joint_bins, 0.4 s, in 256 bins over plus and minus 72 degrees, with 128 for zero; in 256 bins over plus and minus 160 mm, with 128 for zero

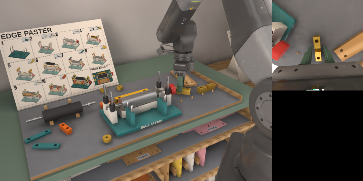R joints 38 48 91 0 41 -50, 403 -351 859, 0 0 -100, 19 -98 0, 32. Torso joints 486. Base. Camera 122 483 1319, 44 -76 -48, -87 -49 -4

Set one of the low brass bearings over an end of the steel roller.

128 129 128 128 127 128 74 128 128 128 128
